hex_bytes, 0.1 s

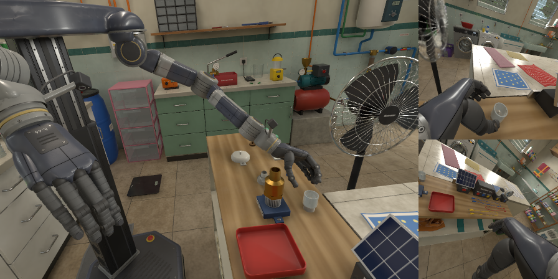R -200 228 255, 0 100 0, 83 0 -56, 96, tips 15 -12 123, 21 106 124, 4 106 125, -13 107 122, -28 104 102. L 267 425 536, 15 65 -75, -98 0 -19, 57, tips 15 -11 125, 21 -83 126, 4 -83 125, -12 -84 122, -27 -86 109. Base. Camera 501, -3 44 90, 100 7 0

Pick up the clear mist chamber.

80080080080080080000080080080080080080080080080080080080080080080080480482980080080065E800800800800800800800800800800800800800800800800800800
